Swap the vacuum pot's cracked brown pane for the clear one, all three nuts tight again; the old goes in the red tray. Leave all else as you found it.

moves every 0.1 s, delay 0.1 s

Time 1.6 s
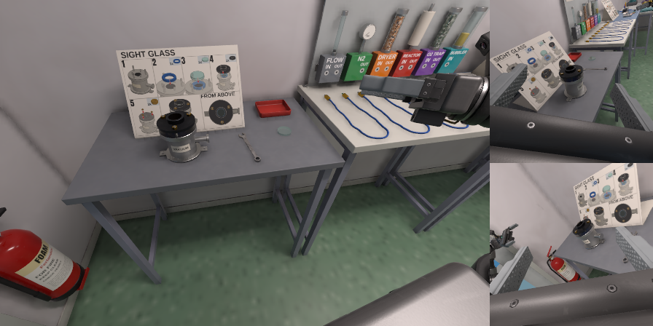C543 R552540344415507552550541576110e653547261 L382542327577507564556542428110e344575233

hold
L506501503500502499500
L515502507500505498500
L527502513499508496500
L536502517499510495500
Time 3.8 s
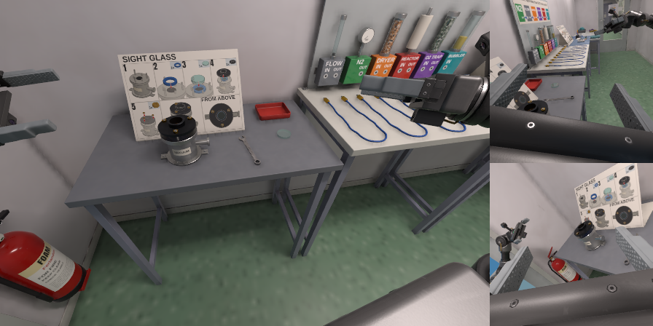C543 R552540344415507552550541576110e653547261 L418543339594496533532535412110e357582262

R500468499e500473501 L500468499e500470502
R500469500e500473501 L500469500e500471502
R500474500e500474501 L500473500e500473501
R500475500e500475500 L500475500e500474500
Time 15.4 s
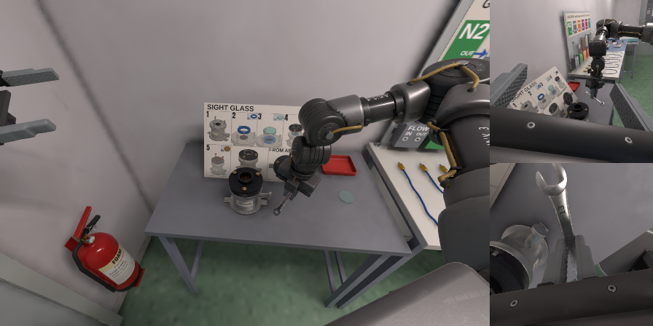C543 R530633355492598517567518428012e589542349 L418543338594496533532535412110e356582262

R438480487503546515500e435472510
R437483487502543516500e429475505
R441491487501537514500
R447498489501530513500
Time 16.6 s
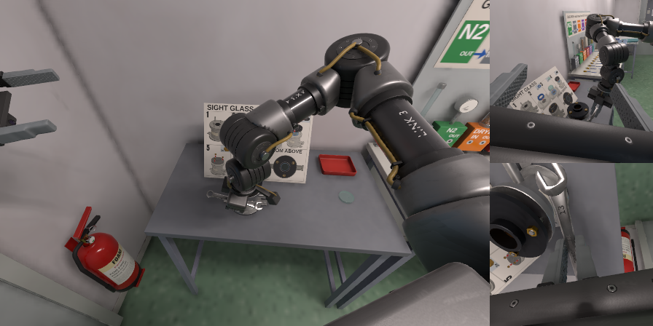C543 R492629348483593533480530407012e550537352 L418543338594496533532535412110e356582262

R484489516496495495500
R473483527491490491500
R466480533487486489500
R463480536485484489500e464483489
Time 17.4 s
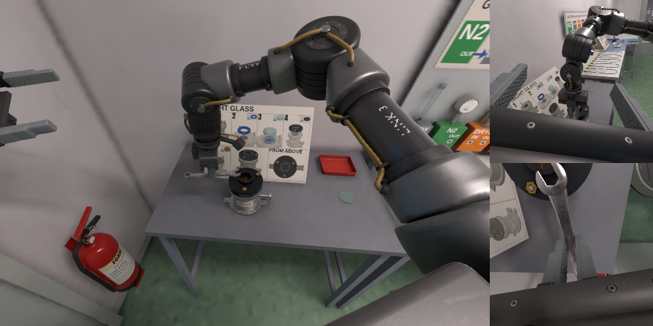C543 R472620368498600503513503401012e526533345 L418543338594496533532535412110e357582262

R493523509498497499500
R499522503
R502517500
R501511499
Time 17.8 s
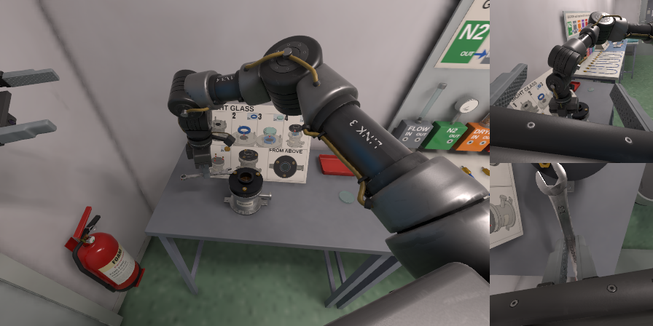C543 R469628371500600499518499402012e521539345 L418543338594496533532535412110e357582262

hold
R500501500
hold
hold
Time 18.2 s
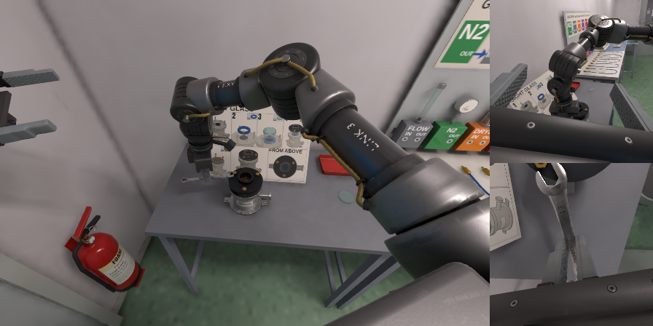C543 R469630371500600500518500402012e522540345 L418543338594496533532535412110e357582262

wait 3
R502499500500499499500
R504499501
R505499502
R506499503
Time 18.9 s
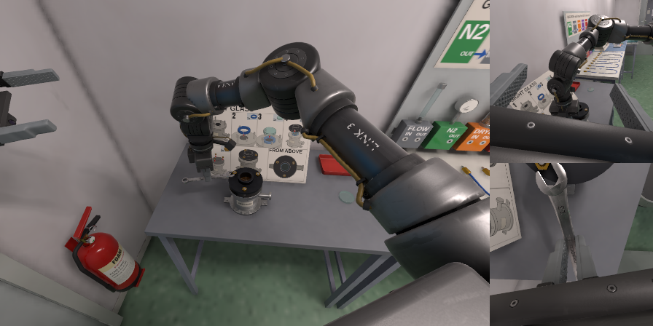C543 R470630372501600500518500402012e522540345 L418543338594496533532535412110e357582262

R505499503
R505500502
R505500502
R504500502
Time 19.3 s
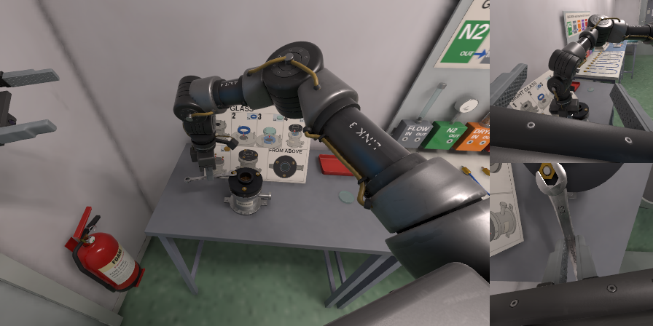C543 R472630372501600500518500402012e523539346 L418543338594496533532535412110e356582262

hold
hold
R501499500
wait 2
R502500495501492500500
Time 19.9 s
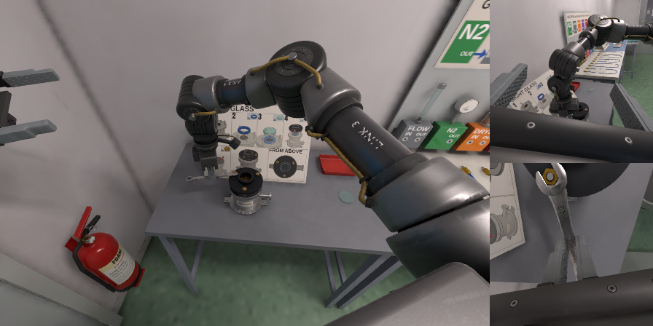C543 R473630373501600500518500402012e524539346 L418543338594496533532535412110e357582262

R504500490501484500500
R506499487500479500500
R507499486499478500500
R508500487500477500500e508488500
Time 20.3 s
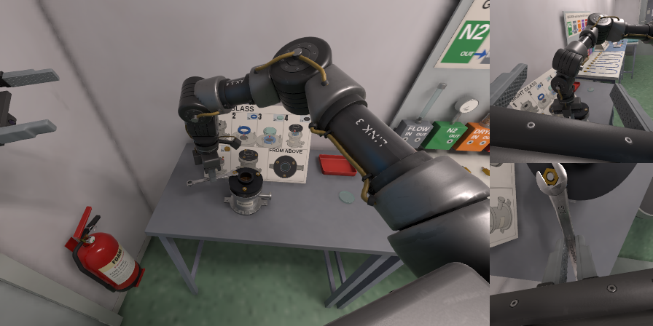C543 R474630369500600500537500407012e528537347 L418543338594496533532535412110e357582262

R509500487500477499500e507487499
R510500488500477499500
R511500489500478499500
R511499490500479500500
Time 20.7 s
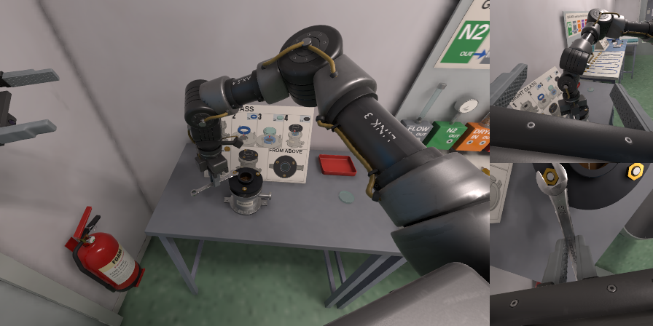C543 R477630365500600500563500422012e531533347 L418543338594496533532535412110e357582262

R512499491500479500500
R512499492499479499500
R512500493500480499500
R508500496500487499500
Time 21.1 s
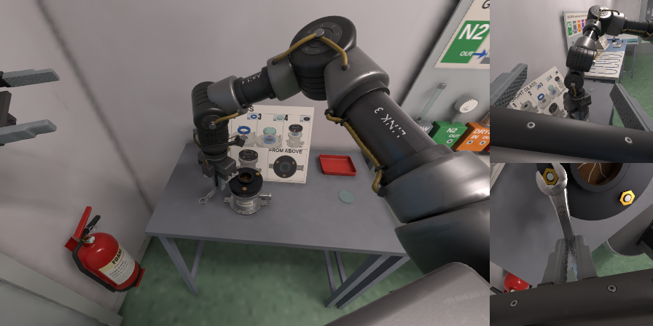C543 R481630361500600500583500444012e535530348 L418543338594496533532535412110e356582262

hold
hold
hold
R499500501500503500500
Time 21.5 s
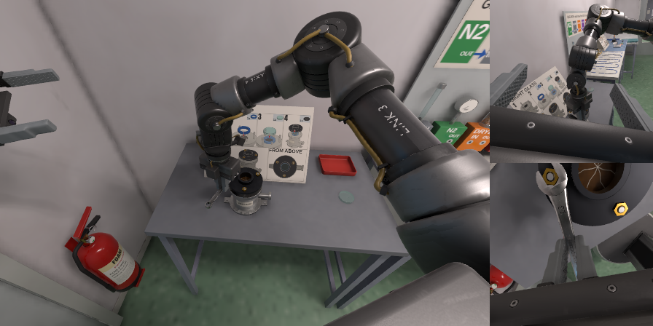C543 R482630360501600500587499451012e535530348 L418543338594496533532535412110e357582262

R498500502500506500500
R498500502
R499500501
R499500497
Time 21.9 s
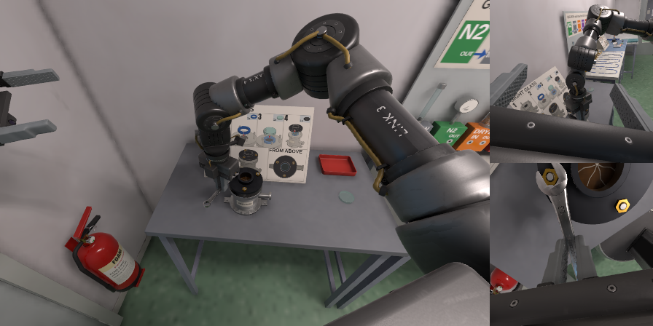C543 R482630360501600500584499446012e534530348 L418543338594496533532535412110e357582262

R498499493
R497499489
R496499488
R497500490
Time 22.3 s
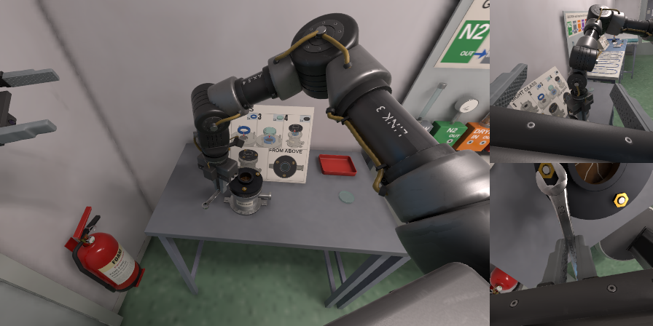C543 R480630357501600500584499446012e534530347 L418543338594496533532535412110e356582262

R498498493
R500490497
R501479497
R508471488500497500500e512476495
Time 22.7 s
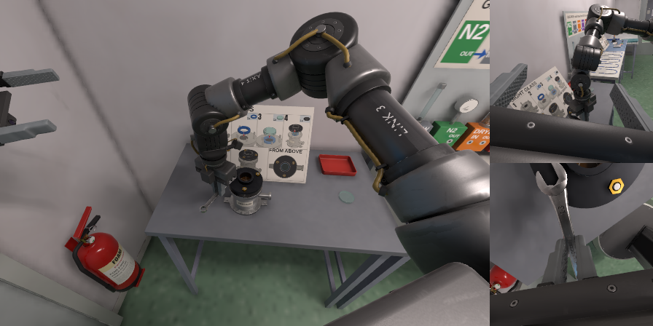C543 R480626355501600500584499446012e534528346 L418543338594496533532535412110e357582262

R517470476500492500500e519472494
R527478463500488500500e527474496
R532490456500486500500e526484499
R527507464499489500500e517498503
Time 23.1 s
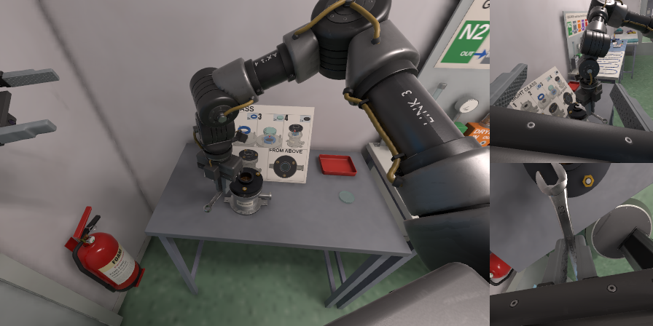C543 R489618343500600501591500458012e543519345 L418543338594496533532535412110e356582262

R518521477499493500500
R508527490499496499500
R502524496
R500518499
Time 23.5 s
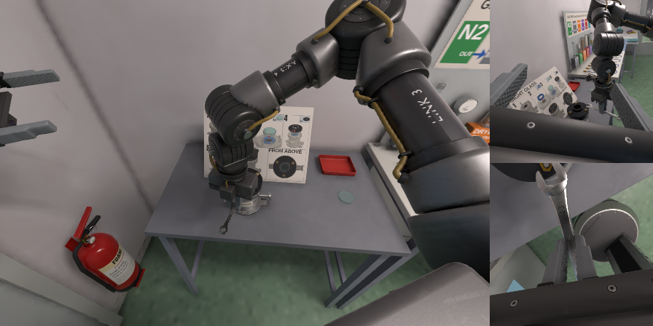C543 R493625337501600500594499465012e544524347 L418543338594496533532535412110e356582262

R500513499
R500507500
hold
R500500500
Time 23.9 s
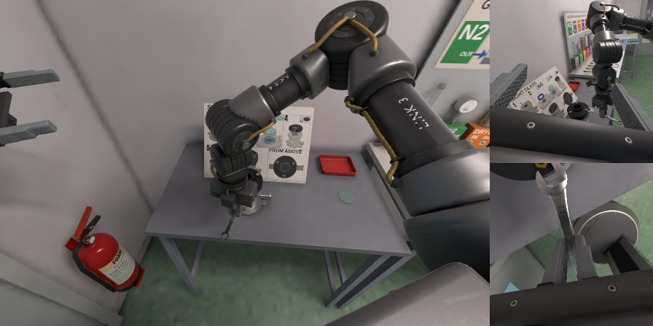C543 R493630337501600500594499465012e543527348 L418543338594496533532535412110e356582262

hold
hold
hold
R500499500500501501500
R500500501
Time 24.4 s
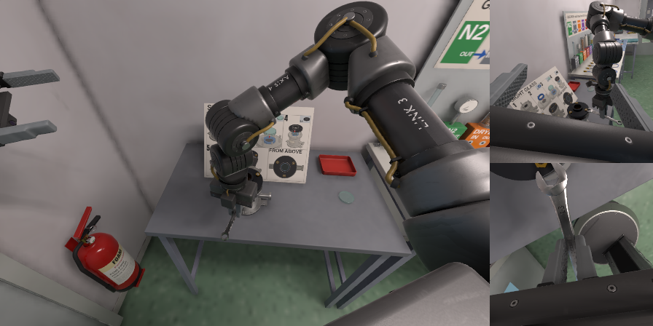C543 R493630337501600500593500465012e543527348 L418543338594496533532535412110e356582262

R500500503
R501500505
R501499505
R501499505
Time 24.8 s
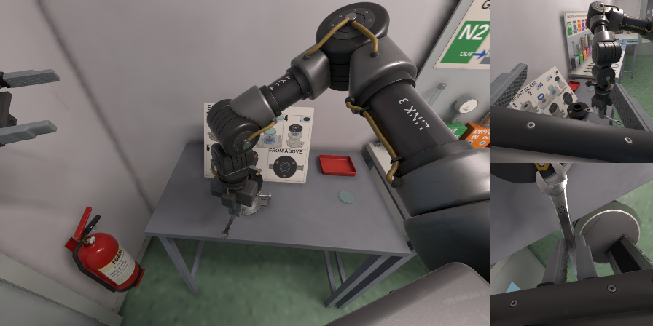C543 R493630338500600500593500464012e544527349 L418543338594496533532535412110e356582262

R501500505
R501500505
R501500505
R501499504
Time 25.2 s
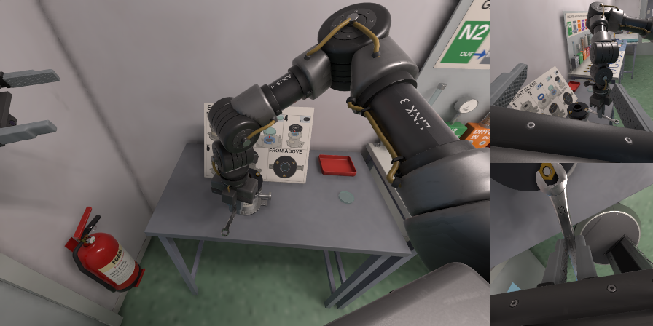C543 R493630340500600500593500464012e545527349 L418543338594496533532535412110e356582262

hold
hold
hold
R506500499500492500500
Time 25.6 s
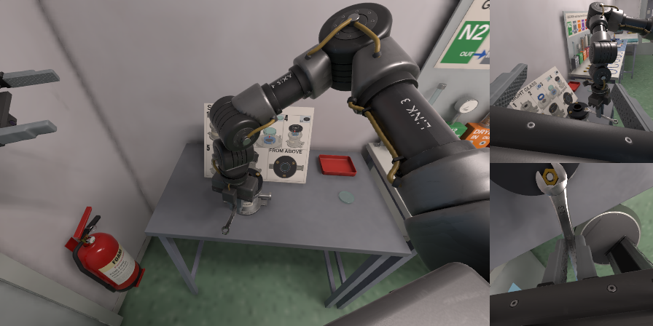C543 R494630341500600500594500465012e545527349 L418543338594496533532535412110e357582262

R511500498500484500500
R515500497500479500500e510494499
R516500498500478500500
R516500499500478500500
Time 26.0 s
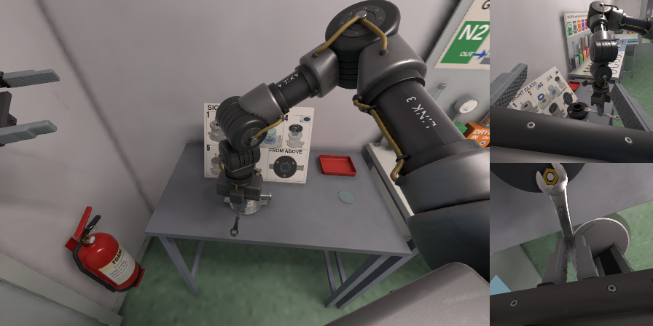C543 R499630340499600500600501491012e549525349 L418543338594496533532535412110e357582262

R516500500500478500500
R516500502500478500500
R515500503500478499500
R515500504500479499500
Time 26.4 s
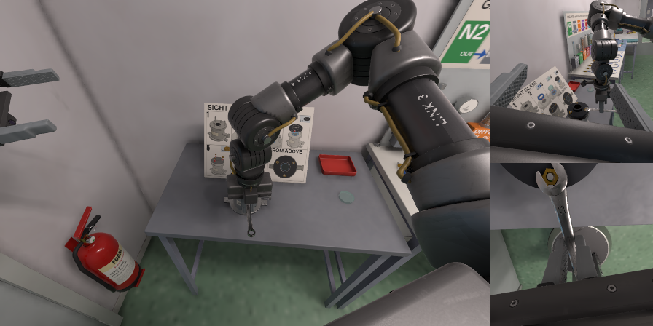C543 R504630340499600500598501518012e554525349 L418543338594496533532535412110e356582262

R514500504500480499500
R514500505501479500500e512496499
R513500506501481500500e509495498
R508499504500487500500
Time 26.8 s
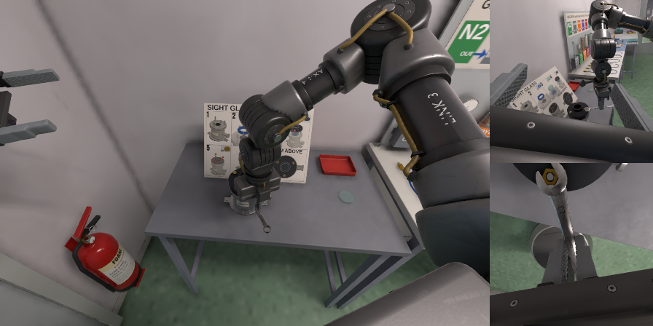C543 R509630342499600500590501545012e559524348 L418543338594496533532535412110e357582262

R504499502500495499500
hold
hold
R498500499500504500500
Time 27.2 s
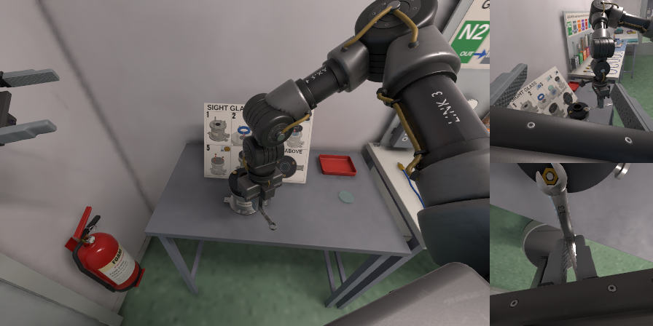C543 R510630342500600500587500549012e559523348 L418543338594496533532535412110e357582262

R497500498500506500500
R498500499500505500500
R500500499
R503500497
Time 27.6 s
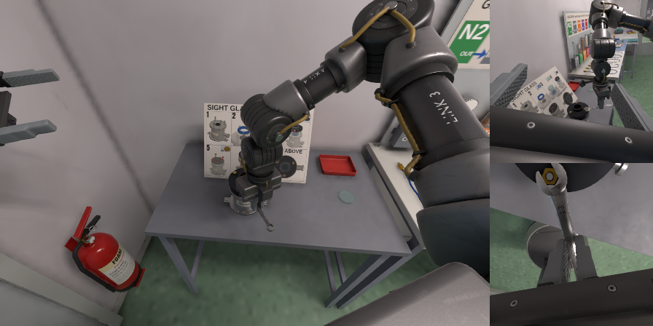C543 R509630342500600500590500544012e558523349 L418543338594496533532535412110e357582262

R506500494
R508499492
R508499491
R506499493
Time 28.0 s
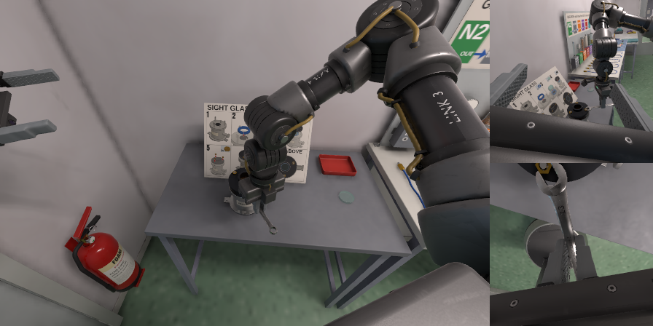C543 R512630339500600500590500544012e560523348 L418543338594496533532535412110e356582262

R504498495
R502489498
R502479501500499500500
R509471512500495500500
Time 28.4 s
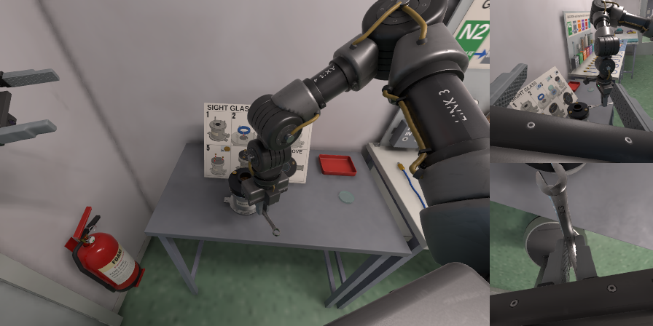C543 R513625338500600500589500545012e562520347 L418543338594496533532535412110e357582262

R518470525500491500500e533486491
R529478540500488500500e543498494
R534490547500486500500e543512499
R530508539500488500500e531523504
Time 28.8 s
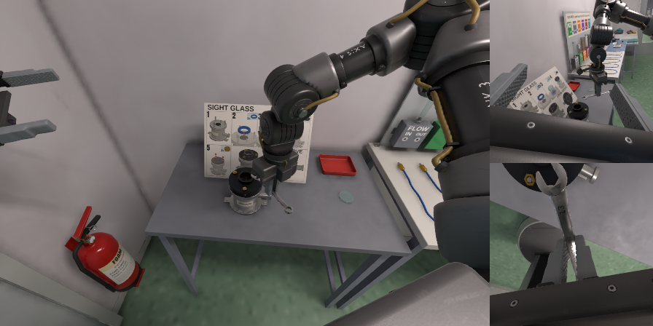C543 R522617352499600500582501557012e577519345 L418543338594496533532535412110e356582262

R520521526500492500500
R509527512501496499500
R502524504
R499519500
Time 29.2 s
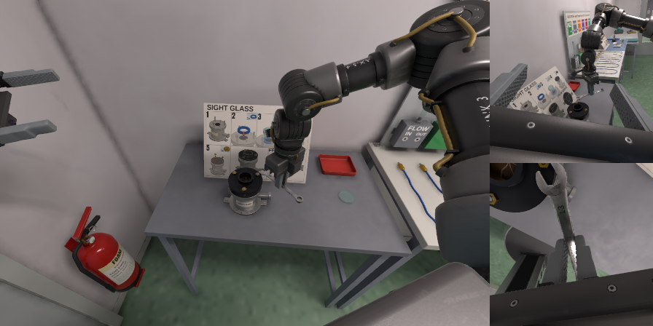C543 R528626358500600500578500563012e580527347 L418543338594496533532535412110e356582262

R499514500
R500508500
hold
hold
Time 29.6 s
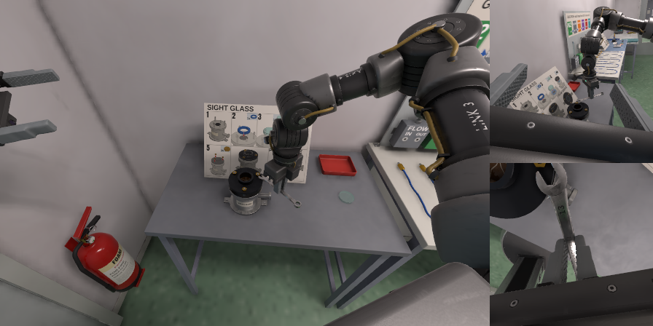C543 R527630358500600500578500563012e579530348 L418543338594496533532535412110e356582262

hold
hold
hold
R500499501
R499499501
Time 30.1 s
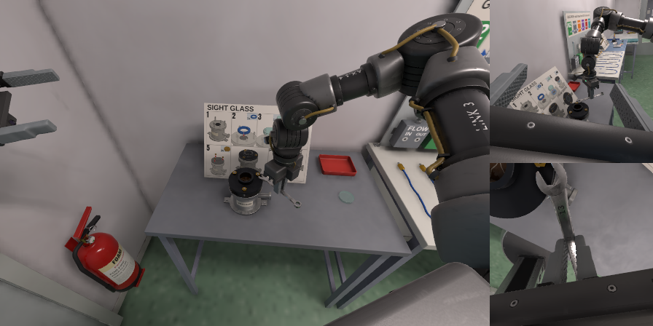C543 R527630358500600500578500563012e579530348 L418543338594496533532535412110e356582262

R498499502500499500500
R497499502
R496500502
R495500503
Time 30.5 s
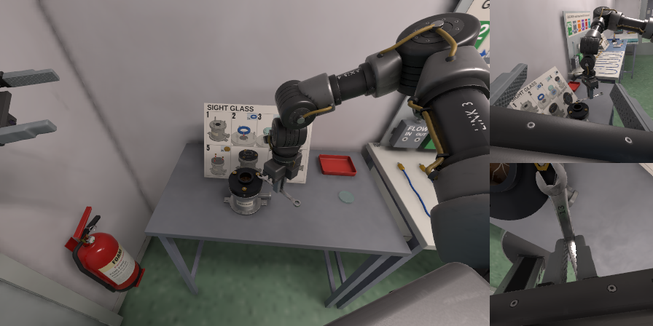C543 R526630359500600500577500564012e578530349 L418543338594496533532535412110e356582262

R495500503
R495499503
R496499503
R496500503
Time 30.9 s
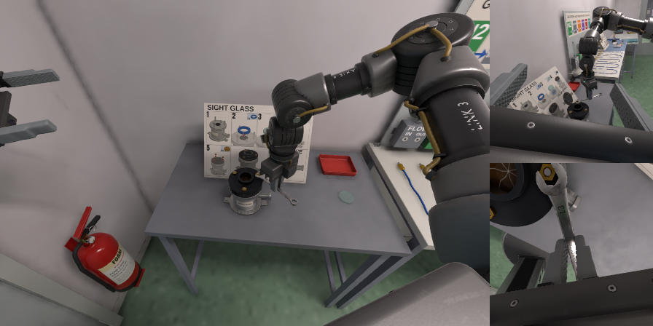C543 R524630360500600500577500564012e577530349 L418543338594496533532535412110e357582262

hold
hold
hold
R503499504500492501500
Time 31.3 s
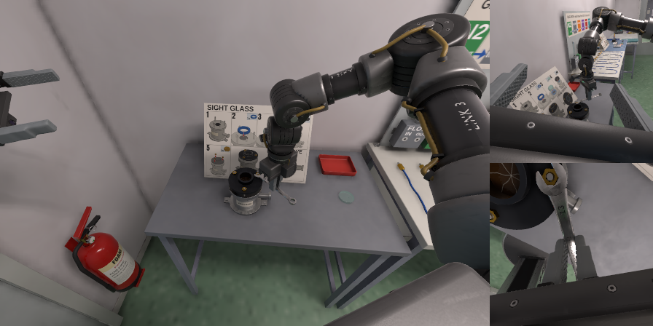C543 R524630361500600500577500564012e576530349 L418543338594496533532535412110e356582262

R507499508500484501500
R509499511500479500500e509503499
R509499513501478500500e508506500
R508499513501478500500
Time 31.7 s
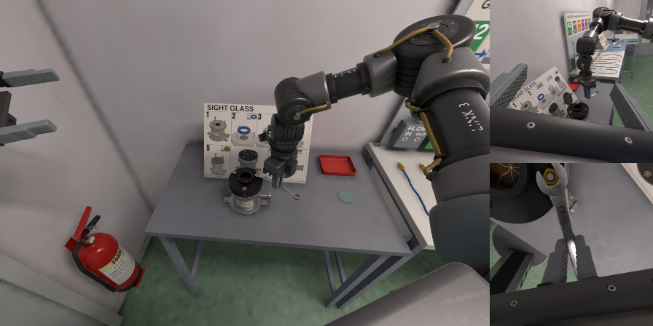C543 R527630364500600499560501580012e579531349 L418543338594496533532535412110e356582262

R507500514501478500500
R506500514501478500500
R505499515501478500500e502503500
R504499514501479500500e502507501
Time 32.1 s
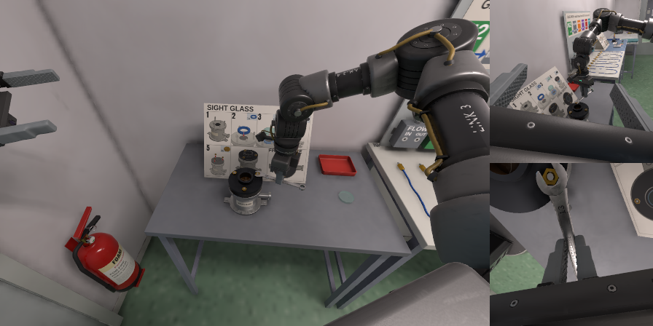C543 R529630369500600499534501594012e580532349 L418543338594496533532535412110e356582262

R503500514501479500500
R501500514501479500500
R500500514501481500500
R500499509500487500500
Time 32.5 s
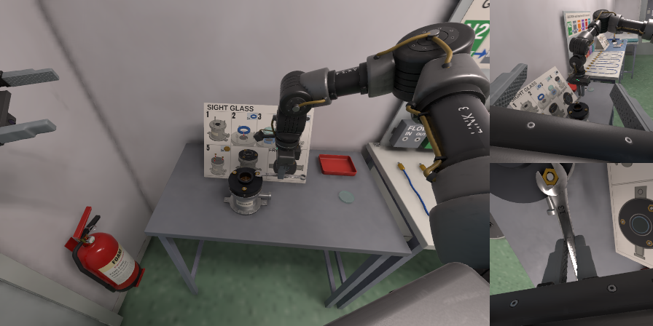C543 R530630375500600500506500600012e579533349 L418543338594496533532535412110e356582262

hold
hold
hold
R500500498501504500500
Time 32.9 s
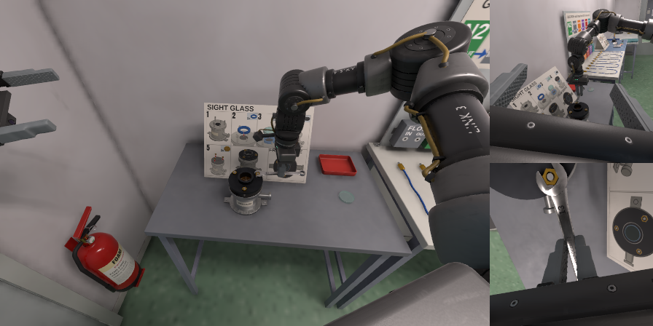C543 R530630376500600500500500600012e579533349 L418543338594496533532535412110e356582262

R500500496500506500500
R500500497500505500500
hold
R504500501
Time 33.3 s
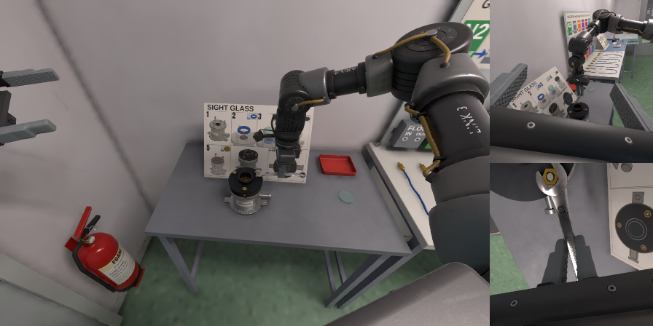C543 R531630375500600500506500600012e579533349 L418543338594496533532535412110e356582262

R508500502
R511499502
R511499502
R509500502
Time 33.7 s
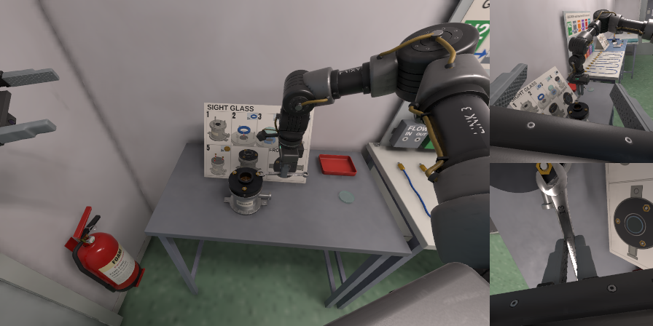C543 R534630375500600500506500600012e582533349 L418543338594496533532535412110e356582262

R506498501
R503489500500502500500
R504480498500506500500
R516487489500519500500
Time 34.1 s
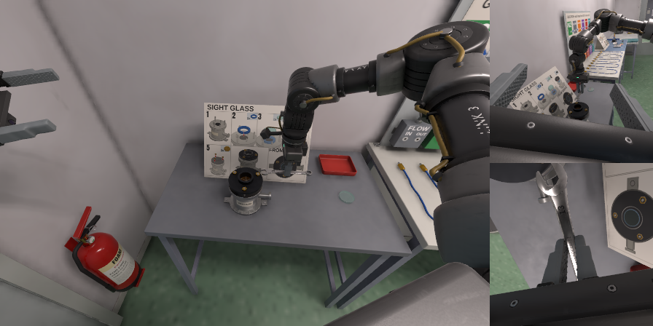C543 R536626375500600500510500600012e585531347 L418543338594496533532535412110e357582262

R529502480500533500500
R537524475500547500500e538518491
R537539476499556500500e536527492
R532550479499559500500e530533494
